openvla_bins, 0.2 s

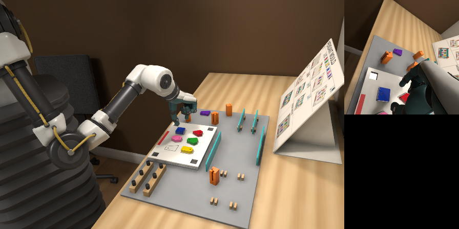R 35 16 924, 10 86 49, 67 -43 61, 21, tips 15 22 124, 15 72 126, 7 43 74, -10 40 66, -22 39 59. Base. Camera 559, -10 -87 -49

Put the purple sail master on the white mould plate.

152 109 160 125 105 115 57 128 128 128 128 128 128 128 128 128 128 128 128 128 128 128 128 128 128
